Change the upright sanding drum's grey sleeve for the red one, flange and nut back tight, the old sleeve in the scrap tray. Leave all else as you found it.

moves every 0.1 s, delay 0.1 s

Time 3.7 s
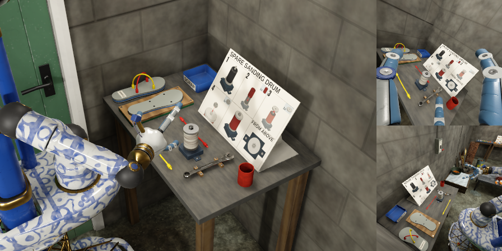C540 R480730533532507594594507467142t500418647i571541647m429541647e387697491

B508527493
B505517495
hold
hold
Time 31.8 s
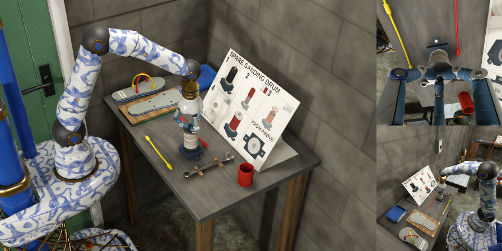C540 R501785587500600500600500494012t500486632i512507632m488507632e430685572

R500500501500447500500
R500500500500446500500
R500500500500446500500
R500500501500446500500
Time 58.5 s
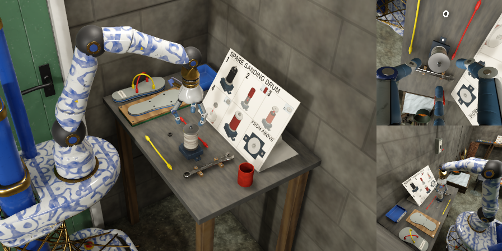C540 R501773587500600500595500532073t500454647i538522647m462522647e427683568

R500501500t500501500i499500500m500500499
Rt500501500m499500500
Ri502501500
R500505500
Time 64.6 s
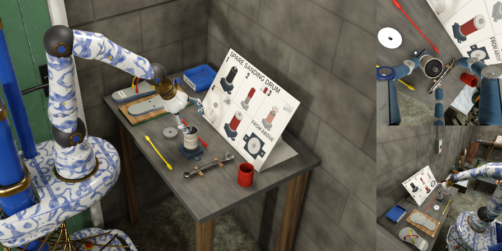C540 R500776587545588514570475433085t500450646i544525646m456525647e406678558

R501505499502503498500
hold
hold
R500511500
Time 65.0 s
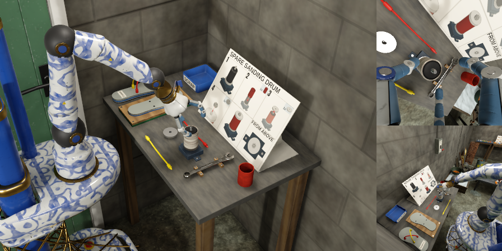C540 R501778587548586515566475429085t500450646i544525646m456525647e406678558

R500521500
R501528500
R500529500
R499526500499499500500
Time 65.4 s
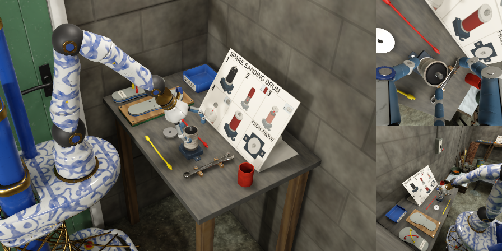C540 R501787587548586515566475429085t500450646i544525646m456525647e411678562

R500518500t500503500i497499500m503499500
R500510500t500505500i496498500m504498500
Rt500505500i496498500m504498500
Rt500505500i496497500m504497500
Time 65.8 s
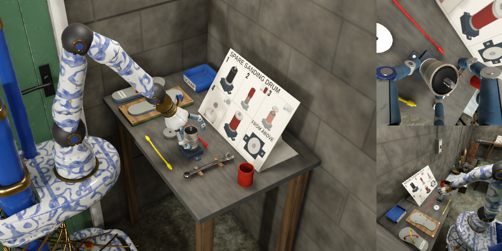C540 R501794587548586514567475430079t500453646i541524646m459524647e417680565

Rt500505500i496497500m504497500
Rt500505500i496497500m504497500
Rt500505500i496498500m504498500
Rt500505500i496498500m505498500
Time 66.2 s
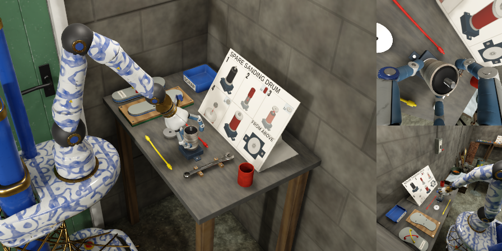C540 R501794587548586514567475430068t500459647i537521647m463521647e417680565

Rt500505500i496498500m505498500
Rt500505500i496498500m505498500
Rt500505500i496498500m504497500
Rt500505500i496498500m504497500
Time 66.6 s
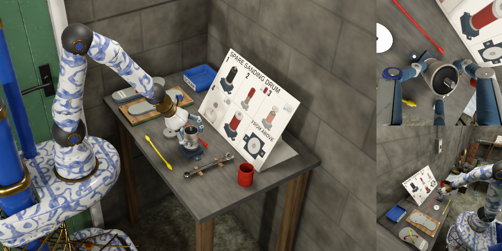C540 R501794587548586514567475430057t500465647i532519647m468519647e417680565

Rt500501500i499499500m501499500
Rt500504498i495497498m506497498
Rt500507498i491494497m510494497
R500498500t500510497i488493496m512493496
R500488500i490494497
R500476500501501499500
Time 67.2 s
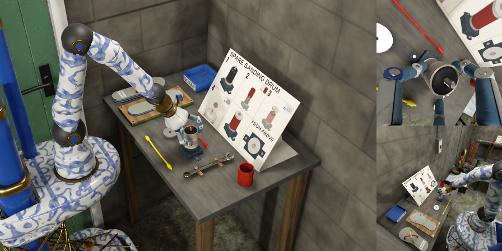C540 R501794587548586514567475430054t500466646i530517646m470518647e417680565

R500466500i491495498
R500460500500500500500
R500457500500499501500
R501456502500497501500
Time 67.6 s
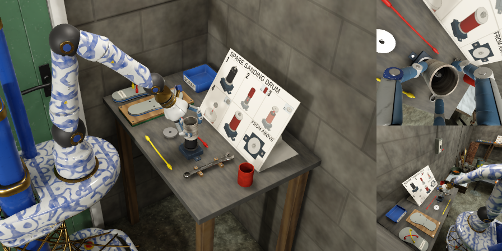C540 R501781587549586515566475429053t500466646i530517646m470518646e408678560

R503461518499494501500
R504470537499492501500m510491497
R506484552499492501500
R507496558500492501500
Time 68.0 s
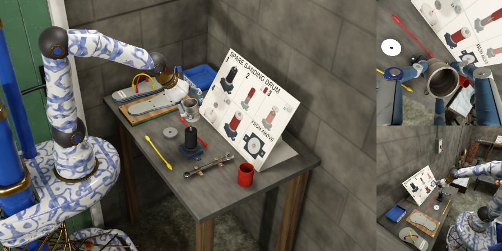C540 R501765595546587518572475435051t500467646i528516646m470519646e403677556

R507504562500492500500
R507506562500492500500
R506506562500492500500
R507506562501491500500i493497498m510490497
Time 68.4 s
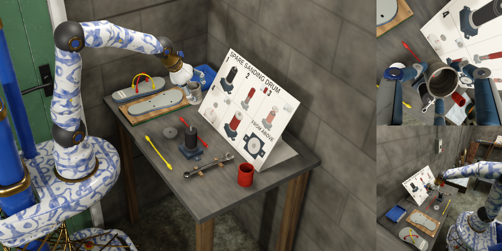C540 R504765620543588521579475443051t500467646i528516646m470518646e413679568

R507507561501491500500
R507507561501492500500
R507506562501492499500
R506506562501492499500
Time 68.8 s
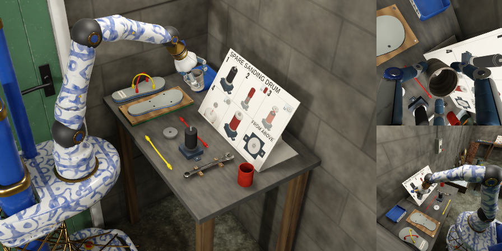C540 R507768646539588526585476453051t500467646i528517646m469518647e422685583

R506506562501492499500
R507507561502492499500
R507506562502492499500
R507506562501492499500
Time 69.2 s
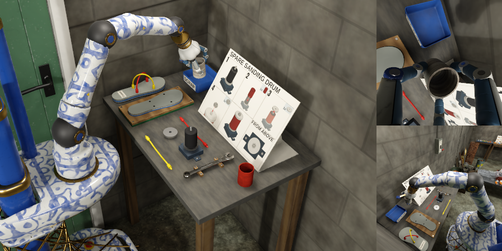C540 R510770672536588531590476463051t500467646i528517646m469518647e431695597

R507508561501492499500i495496499m510490496
R507512559502491499500
R507522549502491498500
R505530537502492498500
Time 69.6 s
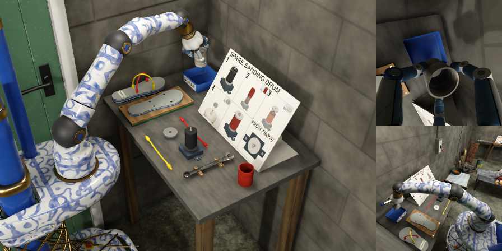C540 R513774697533588535593476473051t500467646i528516646m469517647e440714613

R503529521502494499500
R502523507502496499500
R502513500
hold
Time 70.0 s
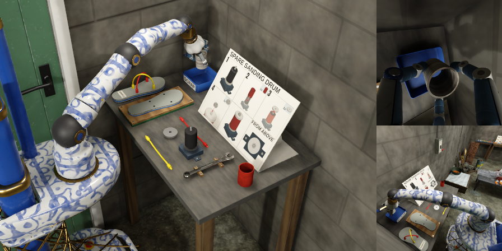C540 R514785708531587539595475481051t500466646i528516646m469517647e444728619

hold
R500499500
hold
hold
R500512500500500499500i496496499
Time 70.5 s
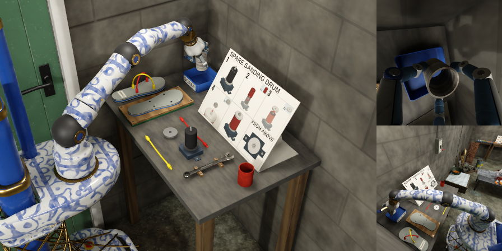C540 R514787707531586540595475481051t500466646i528516646m469517647e444727619

R499524500499500499500
R499529500499500499500
R499527500
R500522500500499500500
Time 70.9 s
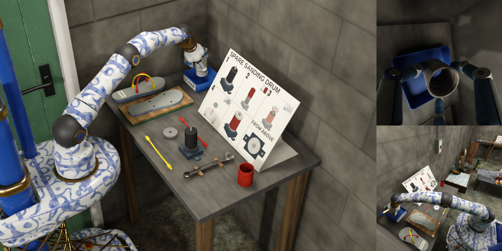C540 R514796707532586539595473481051t500466646i528516646m470517647e444728620

R500515500t500506498i497498499m508493497
R500508500t500502499i499499499m503497499
Rt500499500i501500500m499500500
Ri501501500m499501500
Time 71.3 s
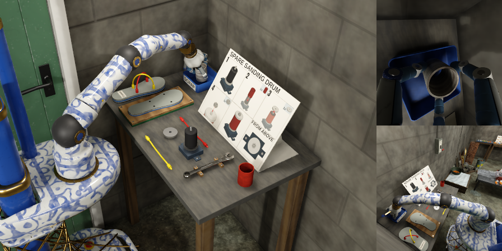C540 R514802708531586539595474482053t500465646i529516646m469517647e445731620

Rt500499500i502501500m498501500
Rt500498500i502502500m498501500
Rt500494500i506504500m495503500
Ri506504500
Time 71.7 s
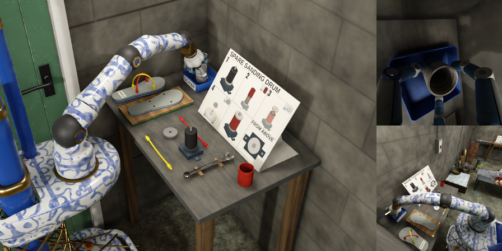C540 R514802708531586539595474482058t500463646i531517646m467519647e445731620

Rm497502500
hold
hold
R500487500
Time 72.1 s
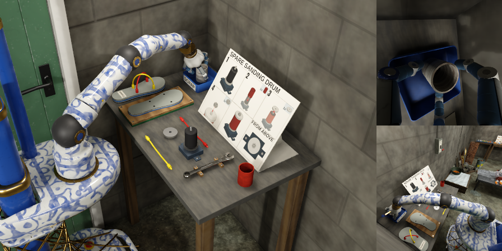C540 R514802708531586539595474482068t500458646i536521646m463521647e445731620

R499474499500501500500
R498464494500503500500
R495462487499504500500t500497500i503502500m498501500
R488472469499507501500t500491500i507504500m493504500
